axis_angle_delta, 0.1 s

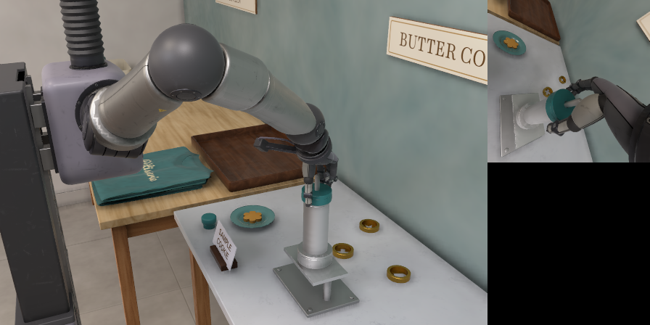R 431 -200 1028, 0 0 -100, 78 62 0, 68, tips 13 -1 104, 20 80 105, 5 80 105, -9 34 55. Base. Camera -6 -982 1488, 31 86 -40, 93 -36 -3

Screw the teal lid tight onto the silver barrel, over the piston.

position: 0.0 0.0 -0.1; rotation: -0.03 0.02 1.00 15.4; gripper: 6.9; thumb: 0.0 0.0 0.0; index: 0.0 0.1 0.0; ring: 0.0 0.0 0.0
base: 0.0 0.0 0.0
